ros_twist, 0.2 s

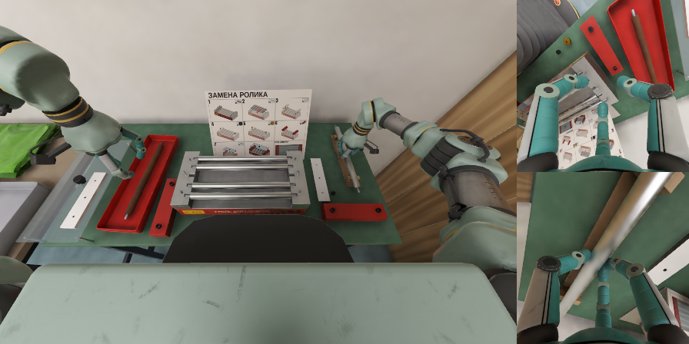R 585 -391 39, 0 0 -100, -3 100 0, 14, tips 0 -29 147, 3 6 145, -8 6 144. L 355 337 296, 0 0 -100, 7 100 0, 49, tips 0 32 147, 28 -16 146, -28 -16 146. Base. Head 0 57. Camera 96 0 659, 54 0 -84, 0 -100 0

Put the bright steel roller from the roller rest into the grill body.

right_twist: {linear: {x: -0.001, y: 0.001, z: 0.071}, angular: {x: 0.00, y: 0.00, z: 0.00}}
right_gripper: {position: 0.011}
right_thumb: {thumb_x: 0.000, thumb_y: 0.000, thumb_z: 0.000}
right_index: {index_x: 0.000, index_y: 0.000, index_z: 0.000}
right_middle: {middle_x: -0.006, middle_y: -0.002, middle_z: 0.005}
left_twist: {linear: {x: 0.000, y: 0.000, z: 0.000}, angular: {x: 0.00, y: 0.00, z: 0.00}}
left_gripper: {position: 0.049}
left_thumb: {thumb_x: 0.000, thumb_y: 0.000, thumb_z: 0.000}
left_index: {index_x: 0.000, index_y: 0.000, index_z: 0.000}
left_middle: {middle_x: 0.000, middle_y: 0.000, middle_z: 0.000}
cmd_vel: {linear: {x: 0.000, y: 0.000}, angular: {z: 0.00}}
head: {pan: 0.00, tilt: 0.00}
